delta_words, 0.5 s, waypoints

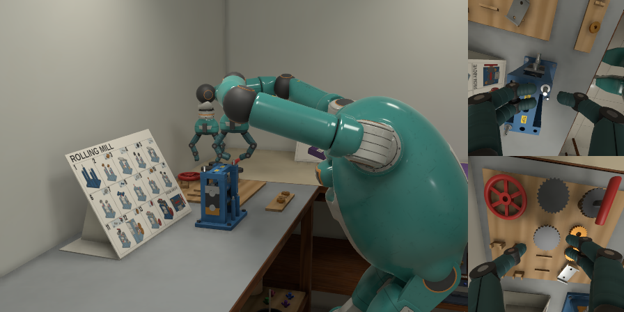R -101 452 2016, 1 100 0, 99 -1 -15, 62, tips 0 -40 145, 12 39 146, -12 39 146. L -1 386 1686, 0 100 0, 99 1 -16, 28, tips 0 24 130, 12 -21 130, -12 -21 130. Base. Camera 1369, 0 22 98, 100 1 0

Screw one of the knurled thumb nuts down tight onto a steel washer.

R right 0 tipaway 0 open 1t500501500i500500500m500500500 L right 62 down 9 away 43 ccw 25 open 8t500503500i500496500m500496500 B500500500
